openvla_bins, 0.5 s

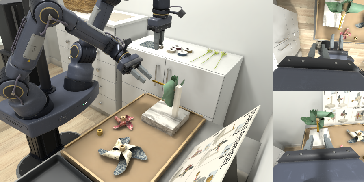R 40 -54 908, 70 67 -25, -61 39 -69, 36. L 93 -194 928, -3 86 51, -61 39 -69, 19. Base. Camera 600, 3 -86 -51

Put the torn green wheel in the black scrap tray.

149 136 115 128 128 128 83 128 128 128 128 128 128 0 128 128 128
